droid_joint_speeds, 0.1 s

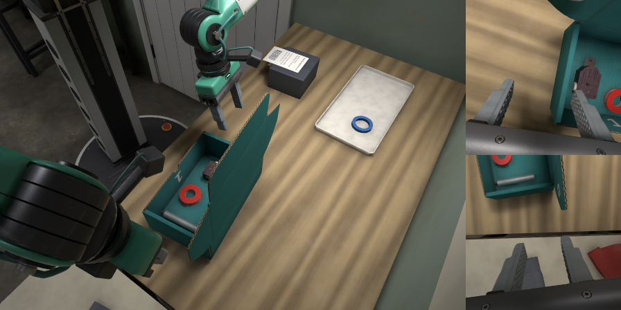R joints 91 36 -108 70 112 -70 -83, 704 -250 1036, -8 25 -97, 94 35 1, 41. L joints 76 27 -110 109 52 -75 112, 513 85 919, 26 8 -96, 33 -94 1, 69. Torso joints 787. Base. Camera 923 -278 1502, -44 40 -81, 68 74 -1

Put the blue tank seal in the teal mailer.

[-0.01, 0.00, 0.00, 0.00, 0.00, 0.01, 0.00, 0.63, 0.04, 0.59, -0.15, 0.23, -0.14, 0.25, -0.24, 0.37, 0.005, 0.000, 0.000, 0.00]
